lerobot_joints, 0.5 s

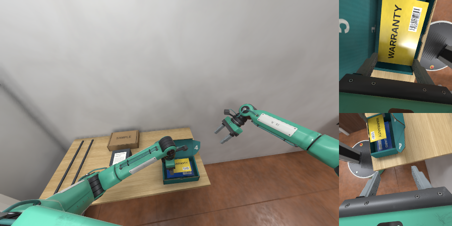R joints 74 43 -84 77 -65 76 -76, 639 -206 241, -22 53 -82, 96 26 -9, 72. L joints 29 21 -53 106 38 -101 163, 480 61 108, 4 -9 -100, -97 -26 -1, 79. Torso joints 794. Base. Head 10 39. Camera 141 13 796, 76 13 -63, 17 -99 0
{"right_j1.pos": 73.7, "right_j2.pos": 42.6, "right_j3.pos": -84.4, "right_j4.pos": 76.8, "right_j5.pos": -65.4, "right_j6.pos": 76.3, "right_j7.pos": -75.8, "right_grip.pos": 65, "left_j1.pos": 29.2, "left_j2.pos": 21.0, "left_j3.pos": -52.5, "left_j4.pos": 106.5, "left_j5.pos": 37.7, "left_j6.pos": -100.6, "left_j7.pos": 162.8, "left_grip.pos": 72, "t1.pos": 794.1, "forward.pos": 0.0, "left.pos": 0.0, "turn_left.pos": 0.0, "pan.pos": 9.6, "tilt.pos": 39.0}

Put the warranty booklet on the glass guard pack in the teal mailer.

{"right_j1.pos": 73.7, "right_j2.pos": 42.6, "right_j3.pos": -84.4, "right_j4.pos": 76.8, "right_j5.pos": -65.4, "right_j6.pos": 76.3, "right_j7.pos": -75.8, "right_grip.pos": 65, "left_j1.pos": 27.6, "left_j2.pos": 20.7, "left_j3.pos": -53.3, "left_j4.pos": 102.3, "left_j5.pos": 35.7, "left_j6.pos": -96.1, "left_j7.pos": 160.6, "left_grip.pos": 70, "t1.pos": 794.1, "forward.pos": 0.0, "left.pos": 0.1, "turn_left.pos": 0.0, "pan.pos": 9.7, "tilt.pos": 39.1}
